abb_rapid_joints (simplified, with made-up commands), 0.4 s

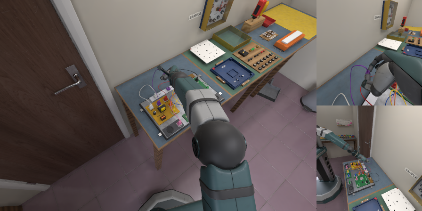R joints -84 57 67 6 57, 111 797 120, -46 46 -76, 75 66 -5, 2, tips 19 34 106, 20 58 108, 6 45 63. Torso joints 640. Base. Head 77 58. Camera -46 240 742, 12 51 -85, 98 -22 0
MoveAbsJ [-83.7,57.3,66.6,5.8,57.4], v10, fine, tool0;
g_MoveTo 2.5;
Set_thumb [18.9,34.0,106.1];
Set_index [19.8,58.3,108.2];
Set_middle [6.1,44.7,62.7];
Set_torso [639.7];
Set_base [0.0,0.0,0.0];
Set_head [77.3,58.4];

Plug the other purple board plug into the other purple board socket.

MoveAbsJ [-83.6,57.3,66.5,5.9,57.4], v40, fine, tool0;
g_MoveTo 0.0;
Set_thumb [20.3,45.2,100.1];
Set_index [20.8,47.4,101.5];
Set_middle [6.1,45.1,62.4];
Set_base [-92.4,4.6,-5.9];
Set_head [77.2,58.4];
